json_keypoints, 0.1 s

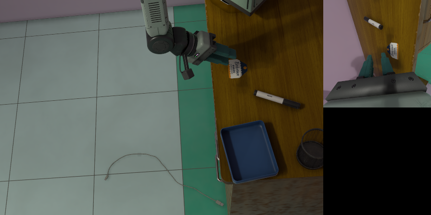R 266 178 95, -57 59 -58, 42 -40 -82, 26. Camera 834 619 1251, -25 -37 -89, -68 73 -11
{"arm": {"points": [334.3, 107.9, 164.5, 256.7, 187.5, 114.0, 275.8, 169.3, 76.6]}}

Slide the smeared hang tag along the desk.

{"arm": {"points": [325.8, 115.8, 155.9, 247.4, 195.1, 106.0, 265.9, 176.6, 68.4]}}
